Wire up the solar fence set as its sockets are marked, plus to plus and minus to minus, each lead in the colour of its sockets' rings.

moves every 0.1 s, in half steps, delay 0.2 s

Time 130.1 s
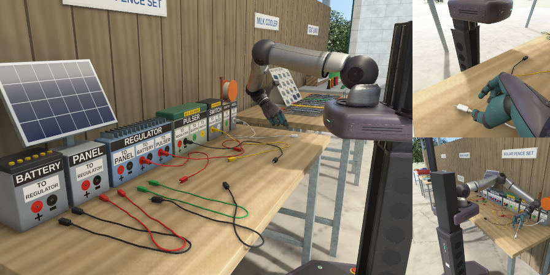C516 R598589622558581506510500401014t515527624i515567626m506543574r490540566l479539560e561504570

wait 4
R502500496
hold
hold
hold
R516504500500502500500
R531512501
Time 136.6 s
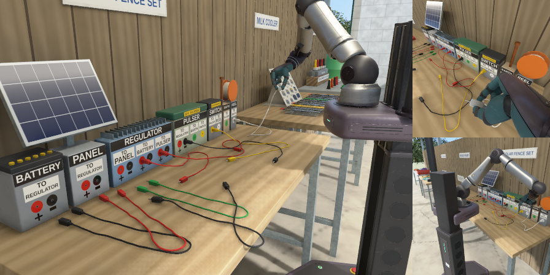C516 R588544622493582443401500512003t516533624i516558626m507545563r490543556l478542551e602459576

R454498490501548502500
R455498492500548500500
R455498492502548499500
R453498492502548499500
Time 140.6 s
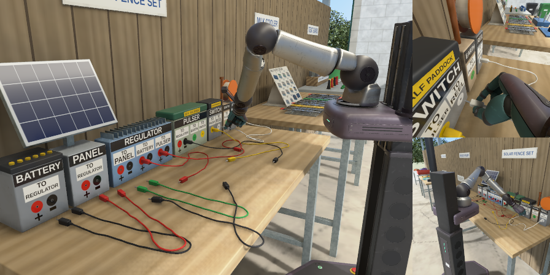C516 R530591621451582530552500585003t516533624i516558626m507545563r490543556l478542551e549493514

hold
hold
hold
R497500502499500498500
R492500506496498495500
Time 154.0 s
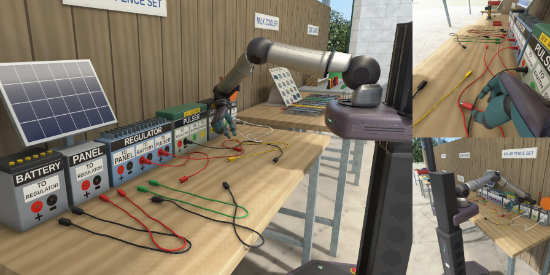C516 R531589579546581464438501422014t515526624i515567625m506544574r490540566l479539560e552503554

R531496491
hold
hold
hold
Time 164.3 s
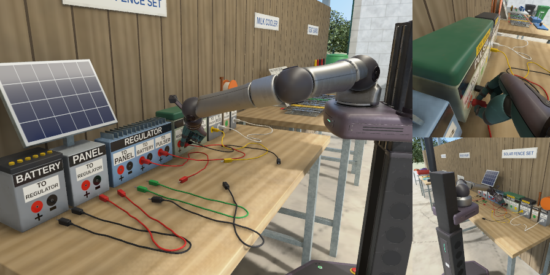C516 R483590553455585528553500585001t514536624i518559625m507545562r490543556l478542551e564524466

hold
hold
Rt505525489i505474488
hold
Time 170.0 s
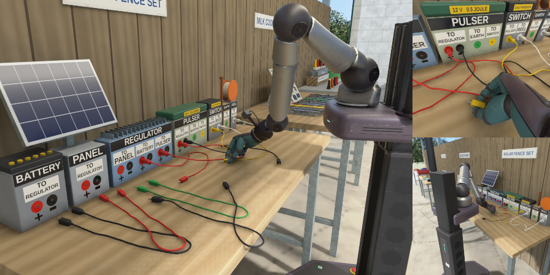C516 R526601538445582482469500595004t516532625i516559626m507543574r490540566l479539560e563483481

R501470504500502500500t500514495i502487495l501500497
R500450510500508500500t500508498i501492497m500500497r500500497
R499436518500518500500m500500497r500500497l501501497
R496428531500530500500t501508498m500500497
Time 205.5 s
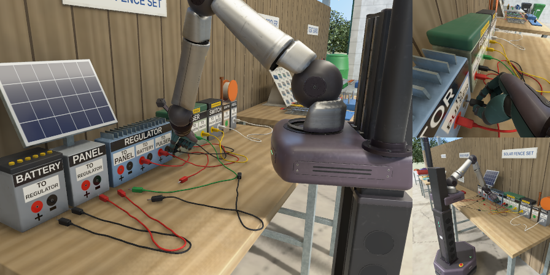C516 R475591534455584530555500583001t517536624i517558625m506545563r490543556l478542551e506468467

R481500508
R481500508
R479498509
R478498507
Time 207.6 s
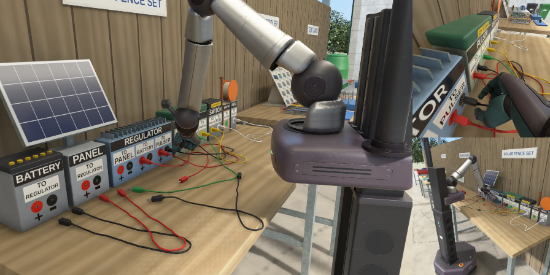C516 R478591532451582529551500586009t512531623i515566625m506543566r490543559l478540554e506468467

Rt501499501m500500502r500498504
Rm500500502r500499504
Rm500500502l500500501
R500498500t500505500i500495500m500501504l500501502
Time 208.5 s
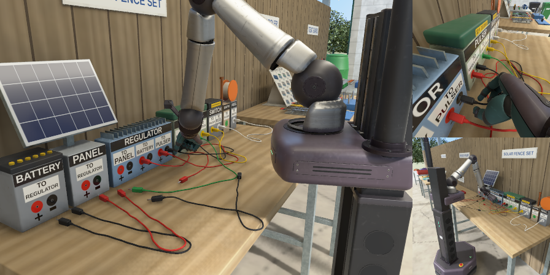C516 R478591532450582528550500587004t515533624i515561626m506544574r490540566l479539560e507467468

Rt500505500i500494500
R500500500t500505500i500500499
R496498501t500503500i500499499
R488498504t501512496i502485495m500500499r500501499l500500499
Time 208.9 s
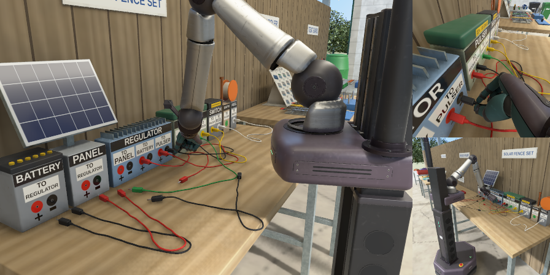C516 R478591532450582528550500587000t515538625i516556626m506544574r490540566l479539560e507467468

R482498506t502515494i503480494m500500497r500500497l500500497
R478498507t503513495i503483494
R473500508t504508498i502489497m500500497r500500497l501500497
R469500509r500501498
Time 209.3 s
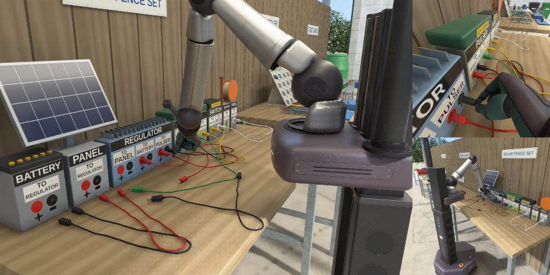C516 R477591532450582529550500587000t512540625i516554626m506544573r490540564l478539558e506468468

R466500509r500501499l500501500
R466500509
hold
hold
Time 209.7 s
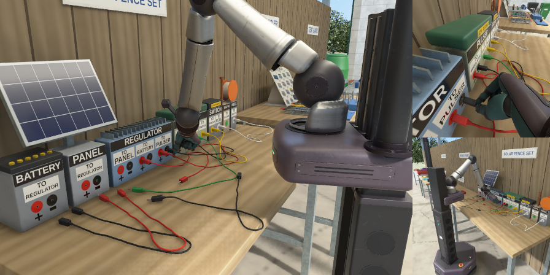C516 R477591533451582529551500586000t512540625i516553626m507544570r490541562l479540556e506468467

hold
R484504502t503507498i501492498m500500501r500500501
R493502498t503499499i500501499m500500502r500500502l501500501
R500502497t502489500i499510500m500500504l500500502
R506500495t502486500i499513499r500500502
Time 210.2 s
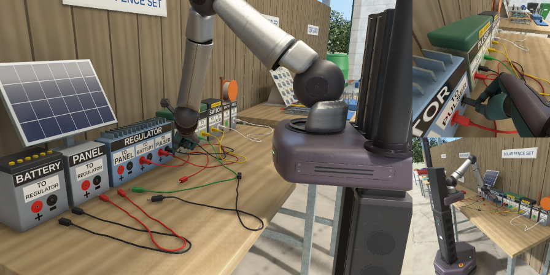C516 R476590533451582529551500586000t513540625i516553626m507544570r490541562l478540556e506468467

R511496494t501486500i499513499r500500502
R515492490t500494500i499509499r500500502
R521486488i500502500l501499501
R525478480500498500500
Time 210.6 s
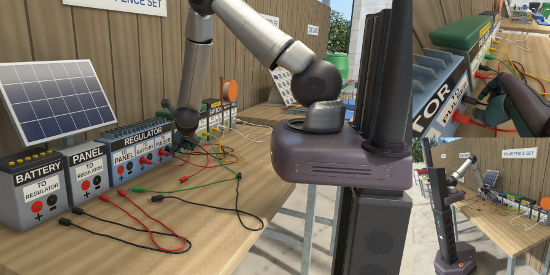C516 R476590532450582528550500587012t515528624i515566625m507544574r490541565l478540558e506467467

R526468456500494500500
R526460426500488500500i500499500
R507466400500482500500
R489480386500478500500
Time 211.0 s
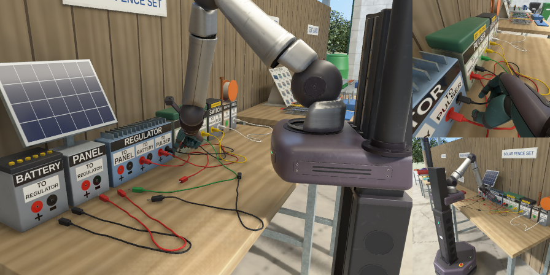C516 R479588530450582528549500587015t515526624i515568625m507544574r490541566l479539559e509463466

R470494381500476500500
R461500380500478500500
R457504381501478502500
R457504381501478502500
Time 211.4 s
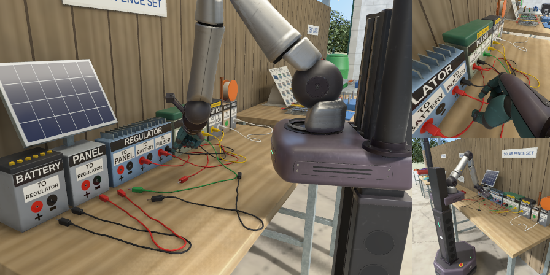C516 R479583511447582522538500592015t515526624i515568625m507544574r490541566l479539559e513457458

R458512383500476500500
R459518384498476501500
R462524397498480501500
R469528412498484501500
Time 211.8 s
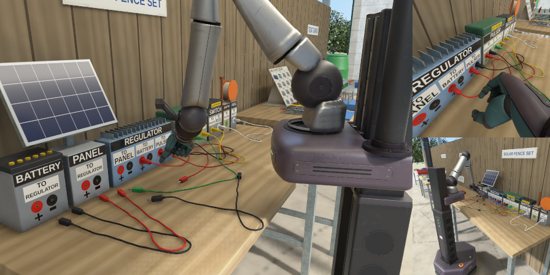C516 R471584490444581515526500597015t515526624i515568625m507544574r490541566l479539559e511458448

R477524436500490500500
R486518457500494500500
R493510478
hold
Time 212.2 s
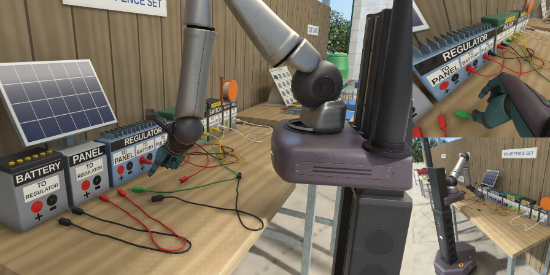C516 R465588474443581509516500599015t515526624i515568625m507544574r490541566l479539559e506462442

hold
hold
hold
hold
hold
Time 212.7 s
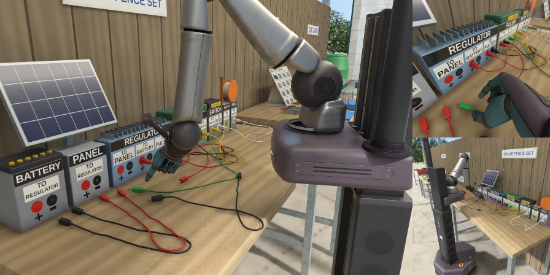C516 R464590471442581509515500599015t515526624i515568625m507544574r490541566l479539559e505463440

R502498503
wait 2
R487504506
R471512508
R453526512
R447540511499500498500
R459550510
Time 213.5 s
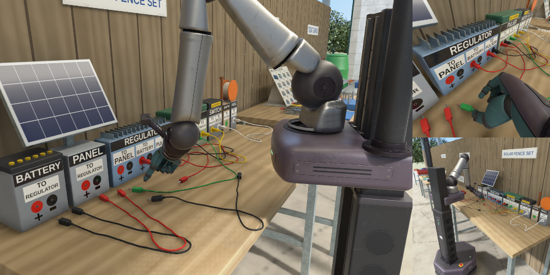C516 R462590471442581509515500599015t515526624i515568625m507544574r490541566l479539559e504464441

R477550506
R494540502
R500524500500500500500
R503512500
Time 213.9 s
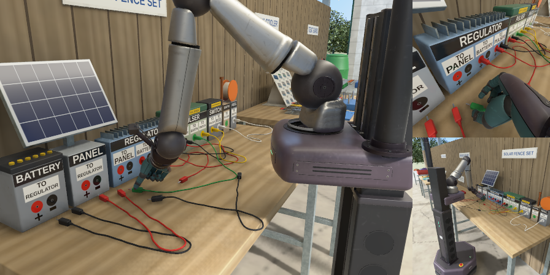C516 R454598473443582508515500599015t515526624i515568625m507544574r490541566l479539559e498471442

hold
hold
hold
Rt500505500i500496500
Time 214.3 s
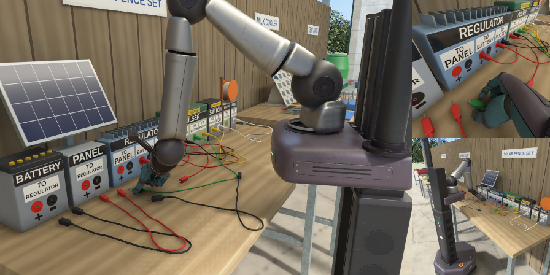C516 R454601473443582508515500599015t515526624i515568625m507544574r490541566l479539559e496474442

hold
Rt500505500i500496500
Rt500505500i500496500
Rt499505500i500496500
Rt499505500i500495500
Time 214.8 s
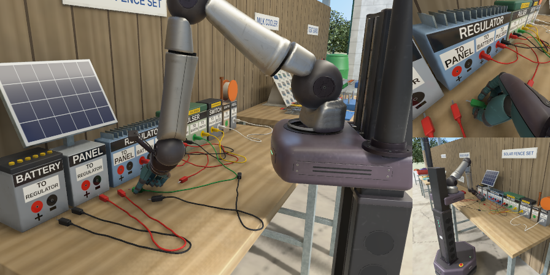C516 R454601473443582508515500599009t516530625i515564625m507544574r490541566l479539559e496474442

Rt499505500i500495500
Rt500504499i501497499
Rt501511496i502490496m500500498r500500498l500500499
Rt501518493i503484493m500500497r500500497l500500497
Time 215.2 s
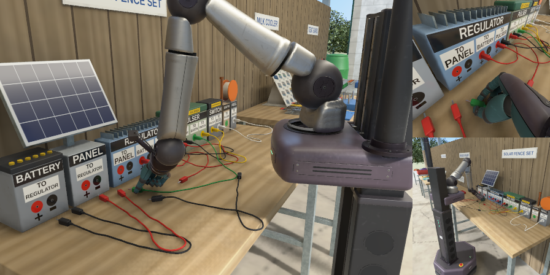C516 R454601473443582508515500599003t516534625i515560626m507544574r490541566l479539559e497474442

R501492502t500511496i501490497m500500497l501500497
R501478502t500508498i501493498m500500497r500500497
R506456508i501492498m500500497r500500497l501501498
R511432517m500500497l500500498
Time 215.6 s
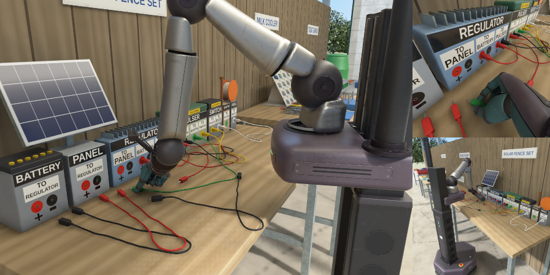C516 R454601473443582508515500599001t515536624i516560625m507544571r490541563l479539557e497474442

R524418537500502500500t501508497m500500497r500500497l500500498
R537414560500504500500m500500497l500500498
R552430584500506500500m500500497r500501497l500501498
R561456602500508500500
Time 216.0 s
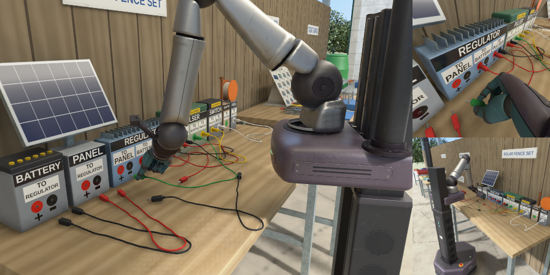C516 R456590476443582509515500599002t515535624i516560625m507544567r490540560l479540554e503466443

R567480613500510500500m500500497l500501498
R568492617500510500500m500501498r499501499
R570498618500510500500
R570498618500510500500
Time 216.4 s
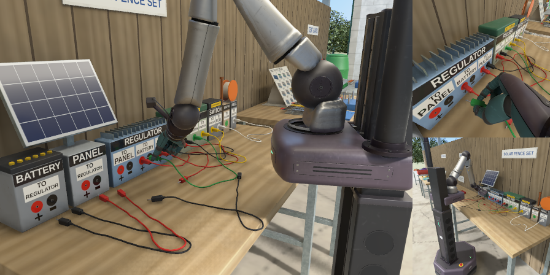C516 R465583491444582511519500598002t515535624i516560625m507544564r490541557l479541552e511457450

R572500616500510500500r500501499l500501500
R569498616500510500500
R570498618501510502500
R570498618501510502500
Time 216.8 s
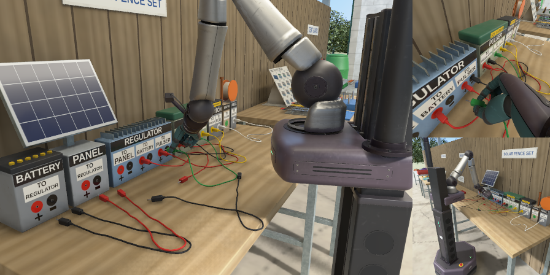C516 R478582514445582514525500597002t515535624i516560625m507545563r490542556l478542551e515457461

R569500616500510500500
R569500616500510500500
R569498616502510499500
R569498616502512499500
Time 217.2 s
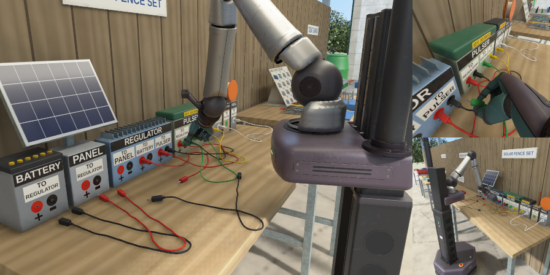C516 R488582531445582517530500595002t515535624i516560625m507545563r490543556l478542551e520457474

R569498616500512500500
R569498616500510500500
R571498615500510500500
R571498615500510500500
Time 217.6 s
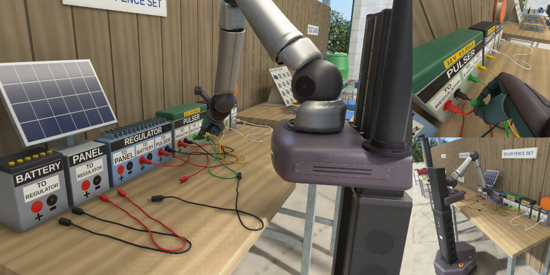C516 R501582554447582521537500593002t515535624i516560625m507545563r490543556l478542551e527459486

R568498615501510502500
R569498616501510502500
R569498616502510499500
R571498615502510499500
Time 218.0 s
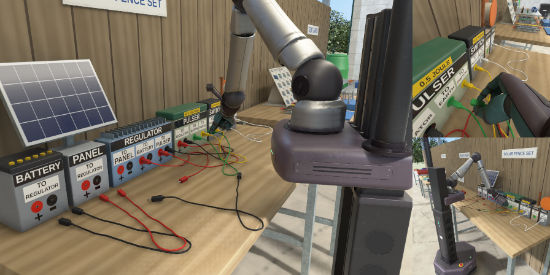C516 R511582572448582524542500591002t515535624i516560625m507545563r490543556l478542551e535462497

R570498613500510500500i501491497
R570498613500512500500t501508498i501492497
R568496615500510500500
R568496615502510499500
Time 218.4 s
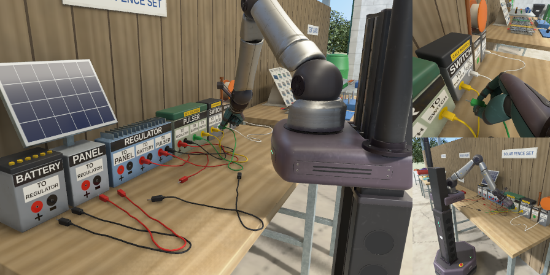C516 R524583595449582527547500588002t516535624i516560625m507545563r490543556l478542551e544468506

R571496615
R570498613t501511497i502490497
R568502615501502502500t501513496i502488496
R562508617t501514495i502486495
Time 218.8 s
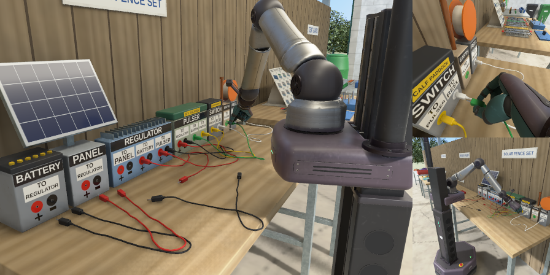C516 R535583615451582529552500586002t516535624i516559625m507545563r490543556l478542551e553476514

R541522603t501516494i502484494
R508540578t501518493i503483493
R480544549i503481493
R467534529
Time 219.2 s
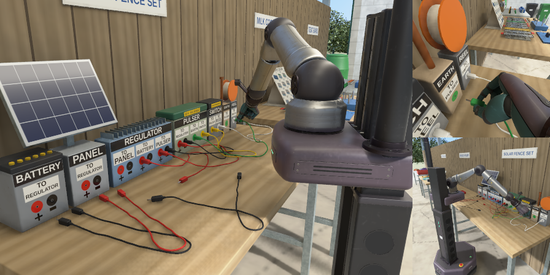C516 R545585634451582530552500585001t516536624i516560625m507545563r490543556l478542551e565489523

R472516517t502515495i503484494
Rt501509497i502490496m500500499r500501499
Rt500507498i501492497
hold
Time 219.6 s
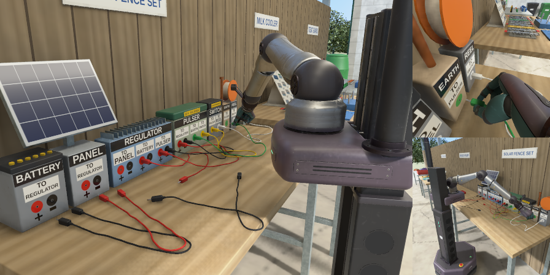C516 R540591640451582530552500585001t516536624i516559625m507545563r490543556l478542551e562500526

Ri501492498
hold
hold
hold
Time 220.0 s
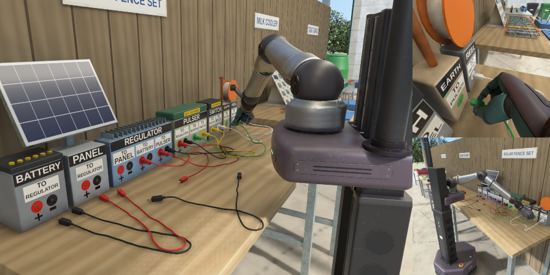C516 R540591640451582530552500585002t516535624i516560625m507545562r490543556l478542551e561501526

R499496496
hold
R501496494
hold
R500498497
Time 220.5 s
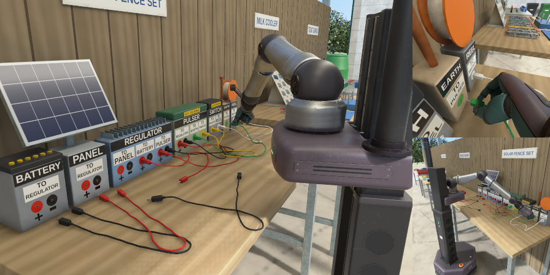C516 R540591640451582530552500585002t516535624i516560625m507545562r490543556l478542551e561501526

hold
hold
R493498501498498494500
R487496503495494491500
R484496505
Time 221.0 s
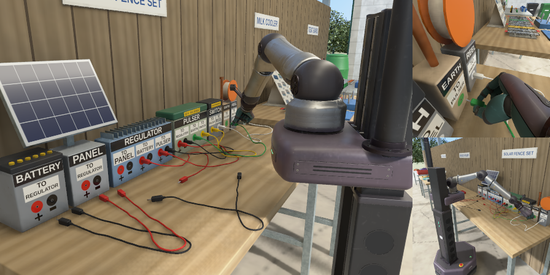C516 R540591640451582530552500585002t516535624i516560625m507545562r490543556l478542551e561501526

R487498506
R491498505
R490498503
hold
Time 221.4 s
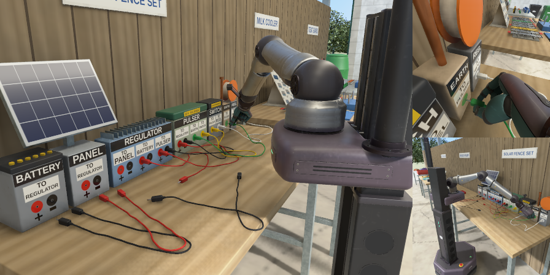C516 R538591641454584527550500587002t516535624i516560625m507545562r490543556l478542551e558502526

hold
hold
R493496501t501510497i502490497m500500501
R488496502t501513496i502487496
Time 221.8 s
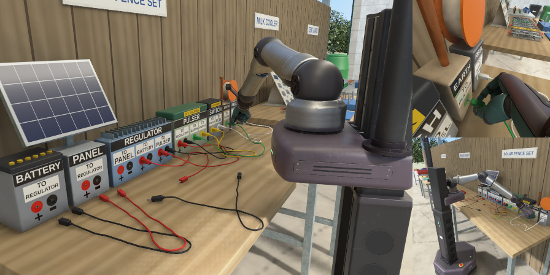C516 R536591641454584527550500587002t516535624i516560625m507545562r490543556l478542551e557503526

R484496502t502516494i503484494
R481496505t503519493i503481492
R480496503t505521492i504479491
R478496505t505523490i505476489
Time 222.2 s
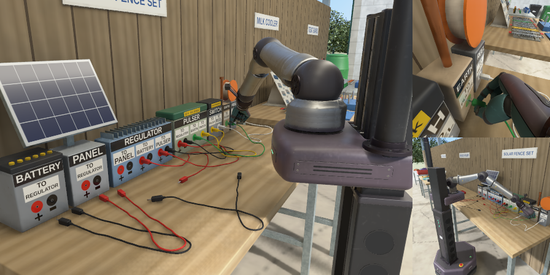C516 R536590641454584527550500587002t514536624i516559625m507545563r490543556l478542551e557504526

R475496504t505526489i505474488
R474496506t506525489
hold
hold
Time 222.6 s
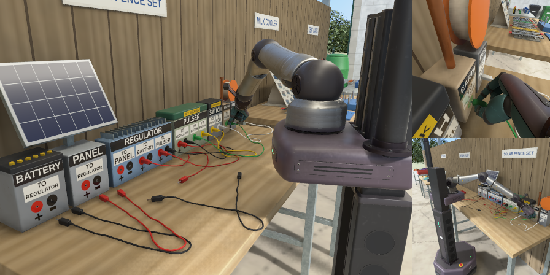C516 R534590642454585527551500586000t512537624i516559625m507545563r490543556l478542551e555505526

R478498502
Rt510524490
Rt507525489i505474488
hold
R480498501t503513496i502486495
R487498500t501500500i500499500
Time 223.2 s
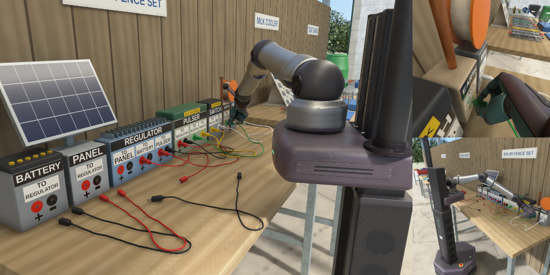C516 R534590643454585527551500586000t511537623i516560625m507545563r490543556l478542551e554506526

R493500498t502497501i500501500
R505500496t502495500i500502499
R519500492t501495500i500502499
R532502485501500504500
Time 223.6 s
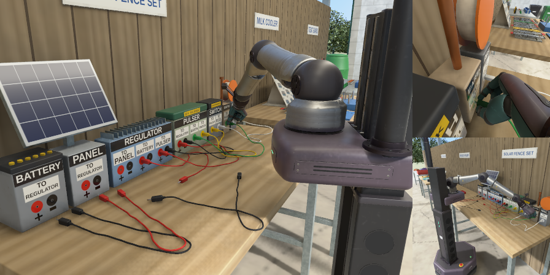C516 R532590643454584527550500586002t510537623i515563626m507545563r490543556l478542551e554506526

R542504479503500508500t500497500r500500501
R547504476505498509500t502497500m500501503r500499502l500500503
R537502479505498506500t503497501m500499506r500498506l501498505
R522500485m500497506r500496505l501498506
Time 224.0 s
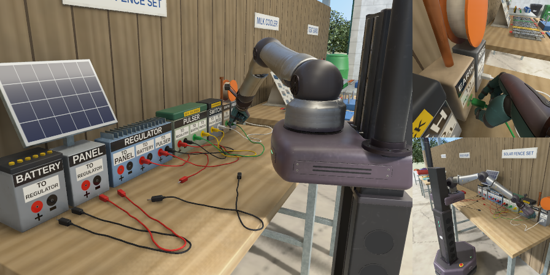C516 R536591641452583527550500587009t511532623i515565625m507545563r490543556l478542551e558503527

Rt502499501m499499506r500498505
Rm499501504r500499505
Rm499501503r500501503l500500502
Rm500500502r500500502
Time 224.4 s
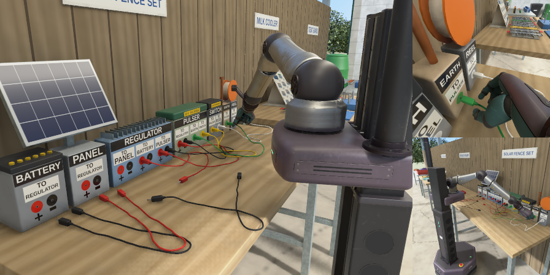C516 R541591639450581529549500587011t514529624i515566625m507543570r490540562l479540557e564500527

Rt500505500i500496500m500499502r500500501l500499501
hold
R499498498t500505500i500496500m500500501
R497498500t500505500i500496500
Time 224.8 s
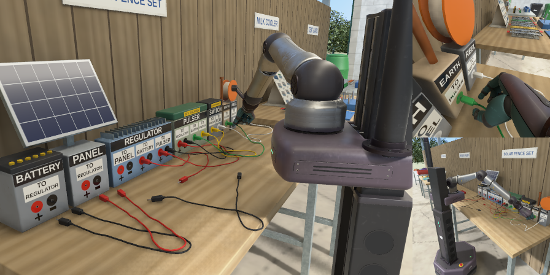C516 R541591639450582529549500587011t515529624i515566625m506544573r490540566l478540559e565500527

Rt500505500i500496500
R499498498t500505500i500496500
Rt500505500i500496500
R499498498t500505500i500496500
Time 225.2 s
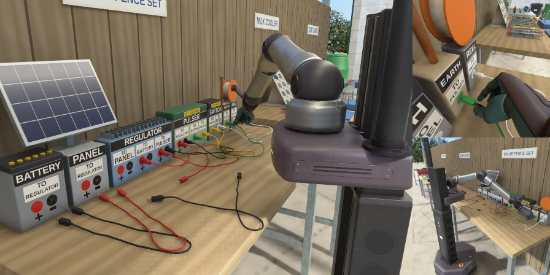C516 R540591639450582529549500587000t515536625i516560625m506543574r490540566l478539559e564501527

R497498500t500500499
R490498500t502512496i502489496m500500499r500500499
R484498502t503523491i504479491m500500497r500500497l501500498
R480496503t504531486i505472486
